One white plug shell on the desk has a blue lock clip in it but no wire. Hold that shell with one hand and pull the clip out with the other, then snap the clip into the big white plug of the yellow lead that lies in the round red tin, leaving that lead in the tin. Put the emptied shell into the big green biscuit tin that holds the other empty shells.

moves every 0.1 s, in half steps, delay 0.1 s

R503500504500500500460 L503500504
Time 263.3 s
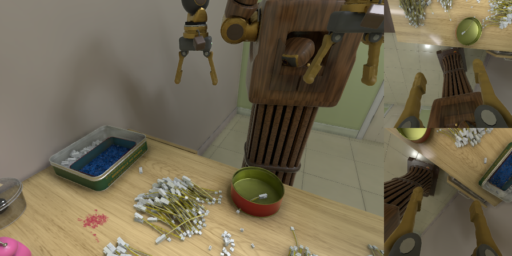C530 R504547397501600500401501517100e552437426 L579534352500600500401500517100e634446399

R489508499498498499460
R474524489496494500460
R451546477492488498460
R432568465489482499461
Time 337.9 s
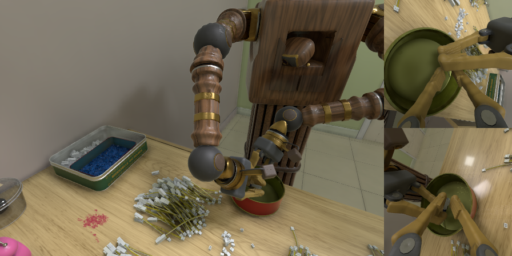C530 R545600341568566532470565430008e515515386 L538603347444568454436428471014e641541370

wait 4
L504498502
hold
hold
hold
L500500504
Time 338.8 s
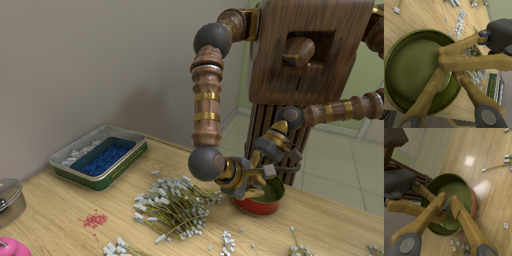C530 R545600341568566532469565430008e515515386 L538603346444568454436428471014e641540369

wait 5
L502500505500500500486
hold
hold
hold
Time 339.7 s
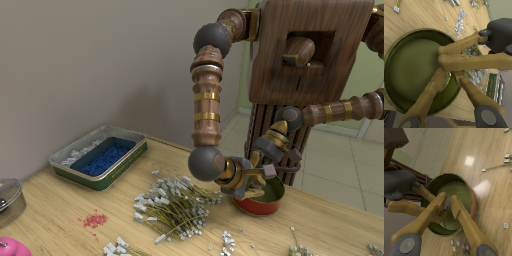C530 R545600341568566532470565430008e515515386 L538603347444568454437428471007e641541369

hold
hold
L503498504498496495500
L503498504497490489500
L500498504497484485500
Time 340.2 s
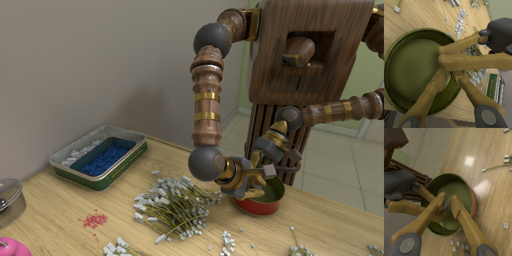C530 R545600341568566531469565430008e515515386 L538603346446569452436429471007e640540370

L500500504496480482500
L501500503496480482500
L503500504496480482500
L503498504496480482500
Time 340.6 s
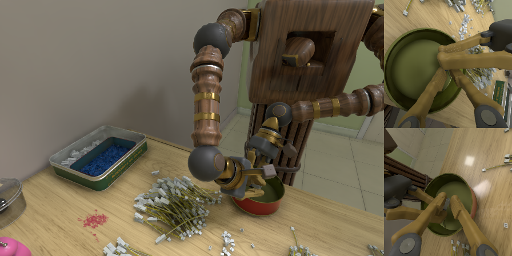C530 R545600341568566532469565430008e515515386 L538603346458572446433435465007e633539371

L503498504497482483500
L502498505498486486500
hold
hold
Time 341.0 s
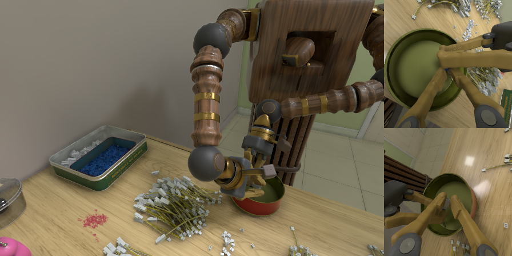C530 R545600341568566532470565430008e515515386 L538603347468575442431440460007e627538374

hold
L501498503
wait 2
L502498501
hold
L503498499
L505498498
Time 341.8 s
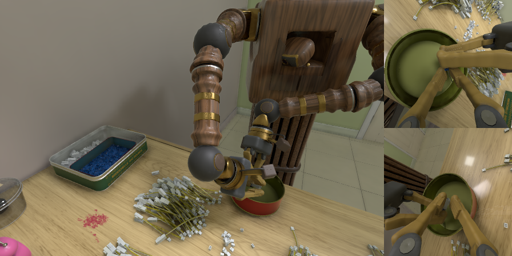C530 R545600341568566532470565430008e515515386 L538603346469575442431440460007e627538374

L505498498
hold
L503500499
hold
hold
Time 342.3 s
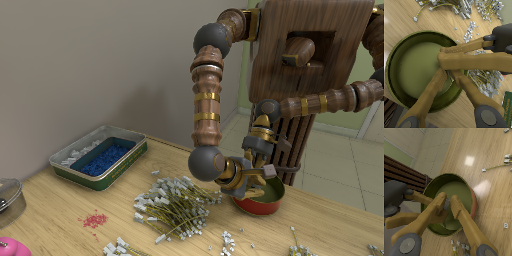C530 R545600341568566532470565430008e515515386 L539603346469575442431440460007e627538373

L504498502
hold
L503496504
L504496502
L504498500
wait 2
L504498502
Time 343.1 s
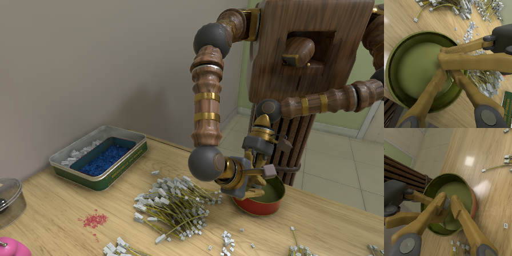C530 R545600341568566531470565430008e515515386 L539603345469575442431440460007e628537373

L501500503
L500500504
hold
L502500505
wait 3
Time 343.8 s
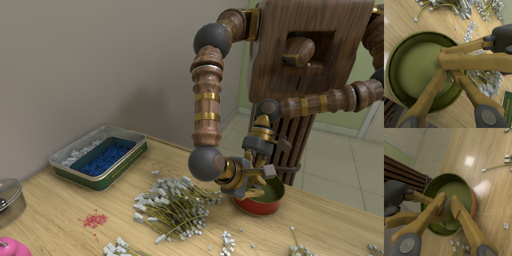C530 R545600341568566532470565430008e515515386 L539603346469575442431440460007e627538373

L500498504500500500510
L500498504500500500507
hold
hold
hold
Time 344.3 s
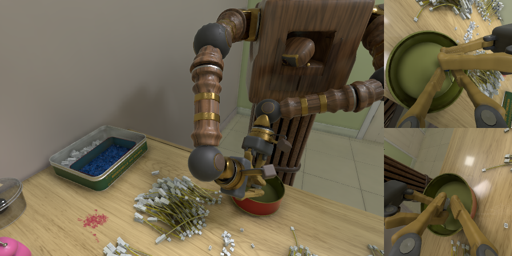C530 R545600341568566532469565430008e515515386 L539603346469575442431440460014e627538373

L503498504
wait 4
L500500504500508509500
L500500504501516516500
L499500506502524523500
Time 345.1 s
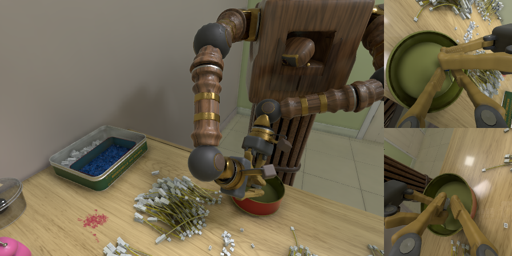C530 R545600341568566532470565430008e515515386 L538603346466574442431439461014e629538372

L499498506501528525500e556520486
L498498508501528525500
L498498508501528525500
L500498509502528526500
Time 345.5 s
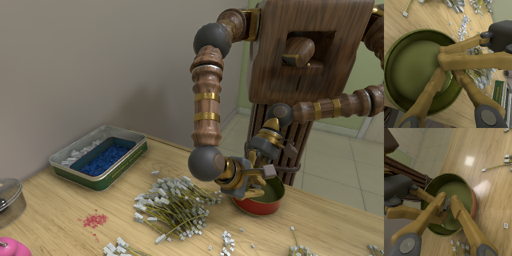C530 R545600341568566532470565430008e515515386 L538603346449569448435430470014e638540370

L501498507502528526500
L501498507502520519500
hold
hold
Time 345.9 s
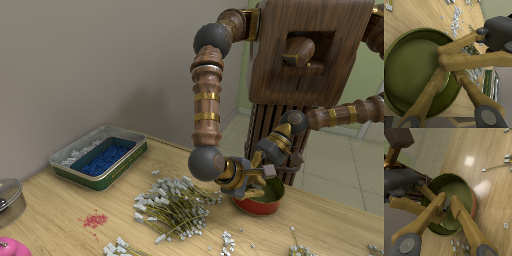C530 R545600341568566532469565430008e515515386 L538603347435562457441423478014e645543369

hold
hold
hold
hold
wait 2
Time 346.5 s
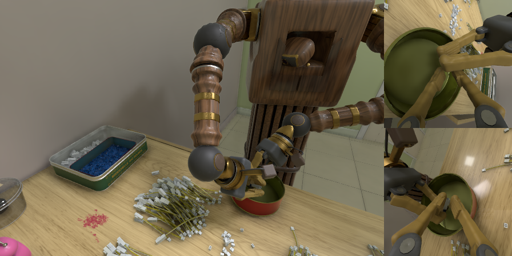C530 R545600341568566532469565430008e515515386 L538603347434562458441422478014e646543369

hold
hold
L503498504
hold
hold
hold
L501500503
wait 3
L503500504500500500486
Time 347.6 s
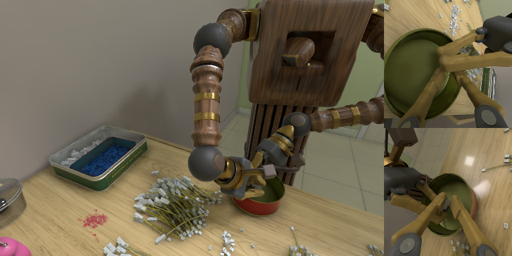C530 R545600341568566532470565430008e515515386 L538603347434562458441422478014e646543369

hold
hold
hold
hold
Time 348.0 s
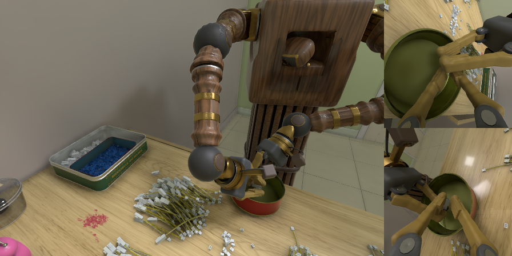C530 R545600341568566531469565430008e515515386 L538603347434561458442422478006e646543369

hold
L503498504503498495500
L503498504508496488500
L503498504513494484500
L504498505515494480500
L504498505515492479500
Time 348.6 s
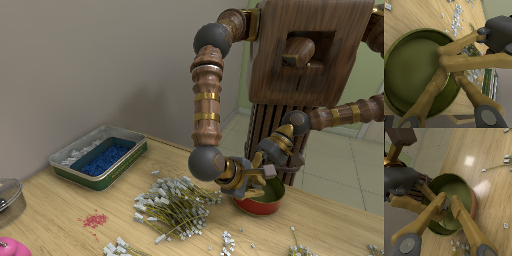C530 R545600341568566531469565430008e515515386 L538603347438567459438426474006e643538368

L504498505515494480500
hold
L504498505
L504498505502498496500
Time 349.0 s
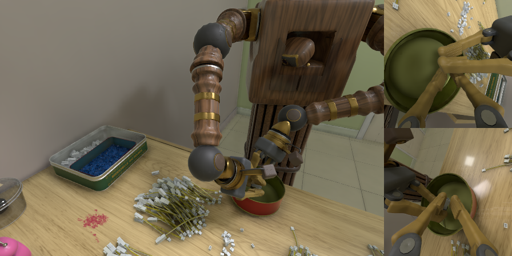C530 R545600341568566532470565430008e515515386 L538603346446575462433434467006e639534367

hold
L504498502
hold
hold
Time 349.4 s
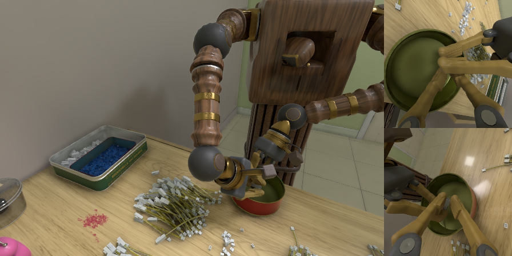C530 R545600341568566532470565430008e515515386 L539603346447576462432435466006e639533367

hold
R501496512500500500510
R501496512500500500507
hold
R503496511
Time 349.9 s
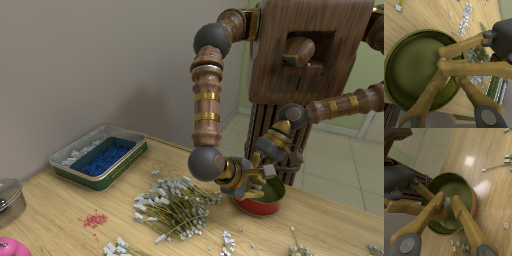C530 R545600341568566532470565430015e515515386 L539603346447576462432435466006e639533367

hold
hold
R508494506
R512492504
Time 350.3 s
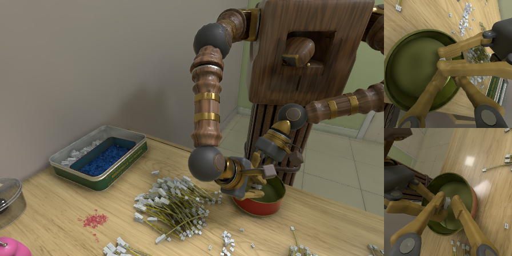C530 R545600341568566532470565430015e515515386 L539603346447576462432435466006e639533367

R518488500500500500500
R521488499
R522488500
R519490503
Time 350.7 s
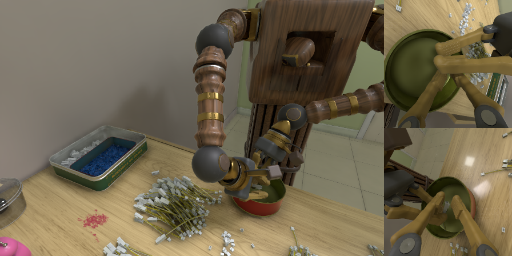C530 R548599339568566532470565430015e517515385 L539603346447576462432435466006e639533367

R514492507
R510494512
hold
hold
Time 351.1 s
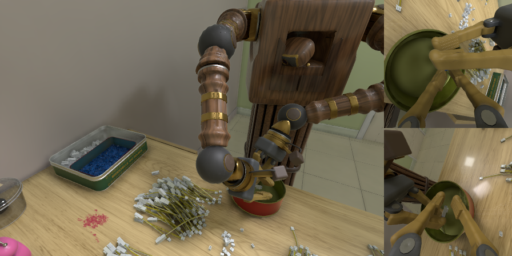C530 R549599338568566532470565430015e518515385 L539603346447576462432435466006e639533367

hold
R503496515502500501485
hold
hold
hold
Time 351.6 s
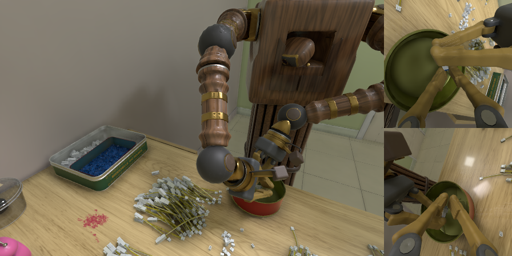C530 R549599338568566532469565430000e518515385 L539603346447576462432435466006e639533367

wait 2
L509498500
L513496496498500499500
L518494491
L517492489496498498500
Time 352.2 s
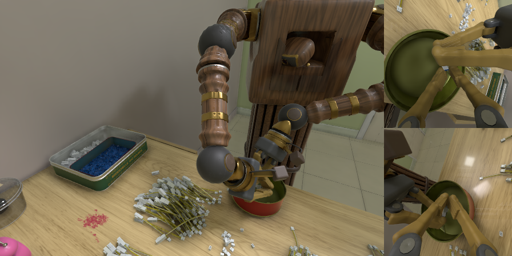C530 R549598338568566532469565430000e518515385 L539603346446576462432435466006e640533367

R501498516 L516492490
hold
L511494492
hold
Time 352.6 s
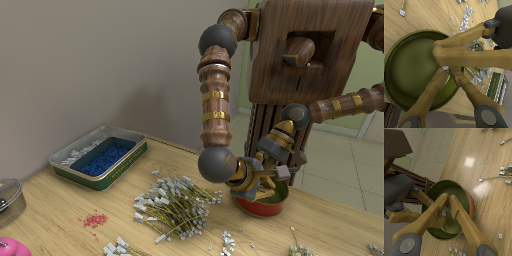C530 R550598338568566532470565430000e518515385 L540602345447575462432435466006e640532367

hold
L512492490
L514490487
L515488483
L516488481496496498500
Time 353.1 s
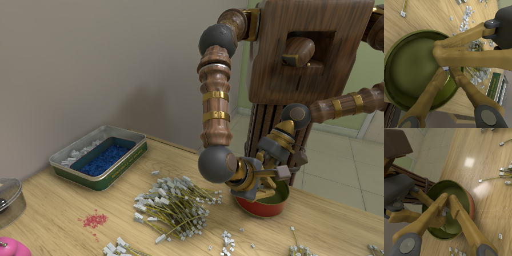C530 R550598338569566531470565430000e518515385 L541602345446576462432435466006e641532366

hold
L514490485
hold
hold
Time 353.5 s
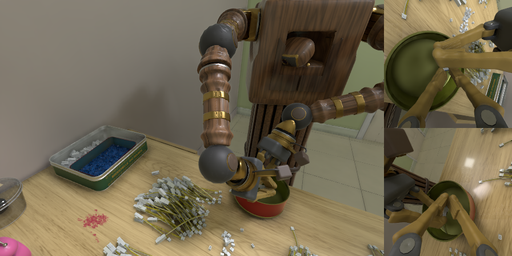C530 R551597338569565531470565430000e518515385 L541602344447576462432435466006e641532366

L508494493
L503498499498498499500
L497502505
L495504509500500500500
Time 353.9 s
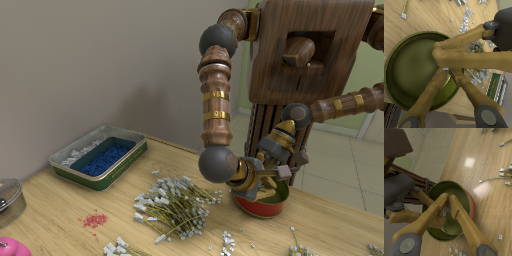C530 R550598338568566532470565430000e518515385 L540602345447575462432435466006e640532367

L495504511
L495502509
hold
hold
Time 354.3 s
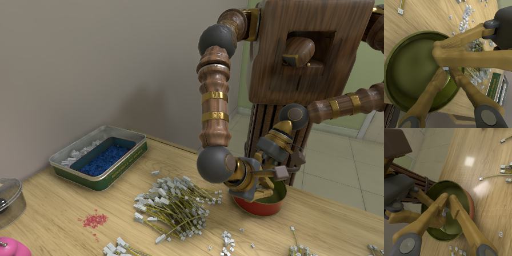C530 R549599338568566532469565430000e518515385 L539603345447575462432435466006e639533367

L501500507
hold
hold
R503496515501500498517
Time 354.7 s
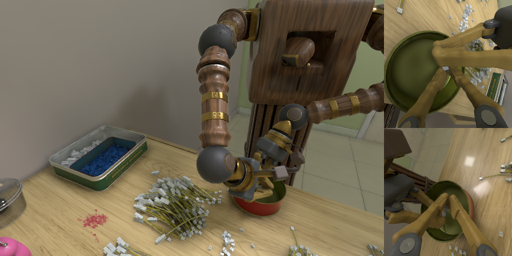C530 R549599338568566532469565430000e518515385 L539603346447575462432435466006e639533367

R501498516
R497500519
R492502520
R488502523500500500500
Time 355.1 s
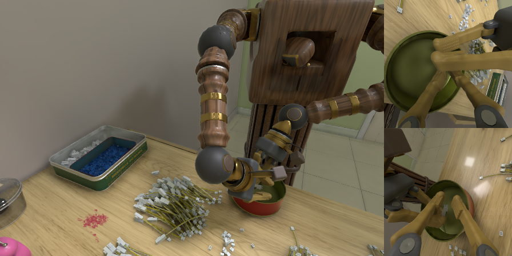C530 R548599339568566532470565430017e517516385 L539603346447575462432435466006e639533367

R488502523
R492500520
R496498521
hold
